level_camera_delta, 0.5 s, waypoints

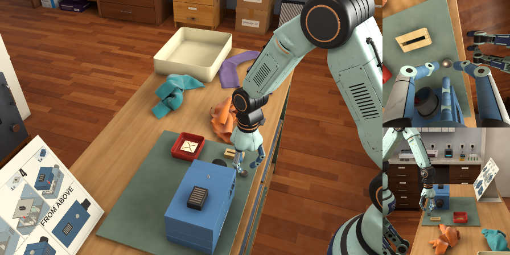R 149 814 802, 1 100 0, 39 -1 -92, 33, tips 0 -25 146, 21 12 147, -22 12 146. Base. Camera 1679, -1 64 77, 100 2 0

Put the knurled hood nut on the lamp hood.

R501536498500500500501t500500500i500500500m500500500 B500500500
